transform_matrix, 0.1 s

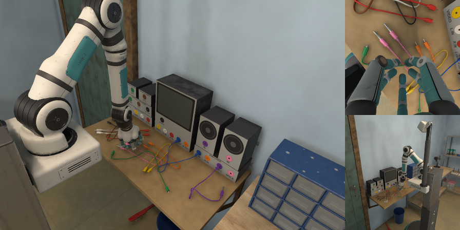R 437 91 87, 31 13 -94, 20 -98 -7, 28, tips 0 -22 147, 21 -7 146, 13 18 147, -13 18 146, -21 -7 146. Base. Camera -96 -623 853, 63 55 -55, 69 -72 7
matrix: 0.931 0.200 0.306 0.437 0.168 -0.977 0.128 0.091 0.325 -0.068 -0.943 0.087; gripper: 0.028; thumb: 0.000 -0.022 0.147; index: 0.021 -0.007 0.146; middle: 0.013 0.018 0.147; ring: -0.013 0.018 0.146; little: -0.021 -0.007 0.146
base: 0.000 0.000 0.000

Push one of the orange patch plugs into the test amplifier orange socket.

matrix: 0.934 0.303 0.191 0.394 0.286 -0.951 0.114 0.120 0.216 -0.052 -0.975 0.073; gripper: 0.029; thumb: 0.000 -0.023 0.146; index: 0.022 -0.007 0.146; middle: 0.013 0.019 0.146; little: -0.022 -0.007 0.146
